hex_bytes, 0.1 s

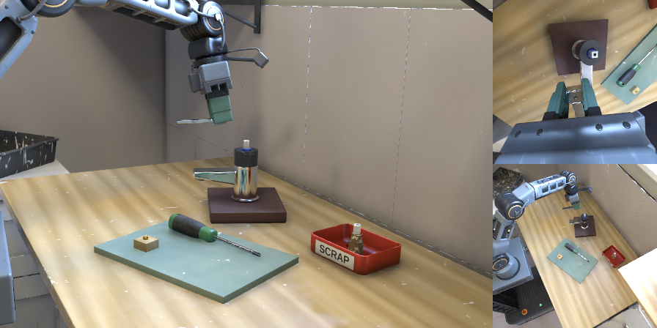R -46 212 1208, 21 97 -13, 18 -17 -97, 24. Camera 1244, 1 25 97, 100 -2 0

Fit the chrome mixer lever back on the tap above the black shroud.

8967EF81F7CF7FD850D80
